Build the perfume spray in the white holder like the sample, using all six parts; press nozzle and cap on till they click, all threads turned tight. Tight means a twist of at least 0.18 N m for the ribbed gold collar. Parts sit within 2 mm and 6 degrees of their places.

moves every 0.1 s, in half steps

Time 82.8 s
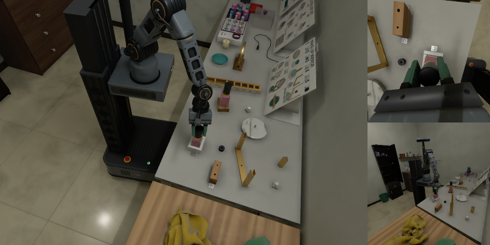C553 R525720399500588452400500500037e490608459

R500496500
R500492500
hold
hold
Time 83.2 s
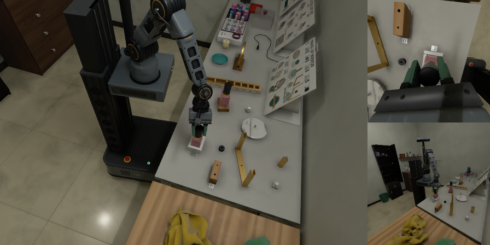C553 R525719399500588452400500500037e489607459

hold
R500502500
R500506500500500500516
R500506500
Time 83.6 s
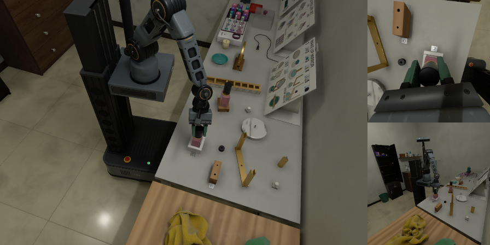C553 R525720399500588452400500500037e490608459

hold
hold
hold
hold
hold
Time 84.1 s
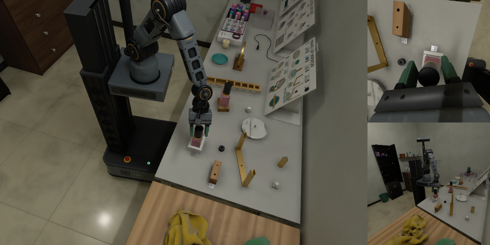C553 R525720399500588452400500500053e490608459

hold
R500480500
R501458503
R500440512
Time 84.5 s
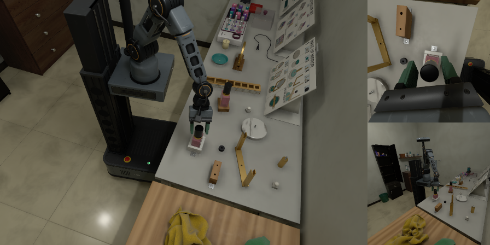C553 R525714400500588452400500500053e488606461

R501432522
R500436535
R499448544500500500500
R499462539
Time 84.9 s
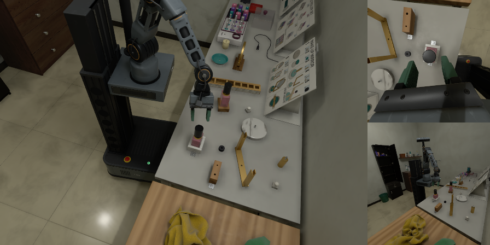C553 R525701408500588452400500500053e480599471

R501476529
R501490514
hold
R500500500
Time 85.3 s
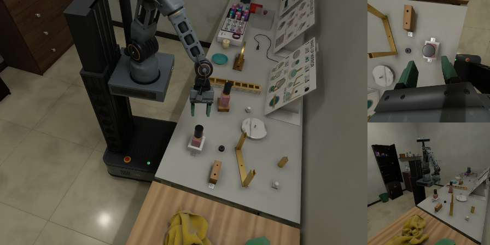C553 R525699411500588452400500500053e477598475

hold
hold
hold
hold
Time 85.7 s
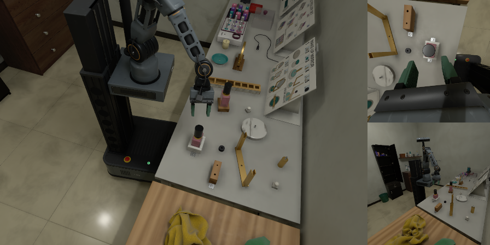C553 R525699411500588452400500500053e477598475

hold
hold
hold
hold
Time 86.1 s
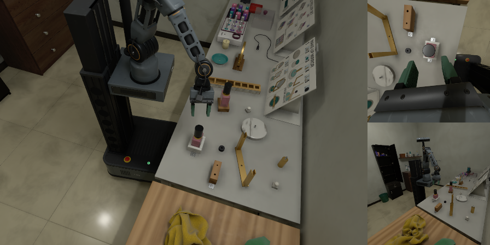C553 R525699411500588452400500500053e477598475

done
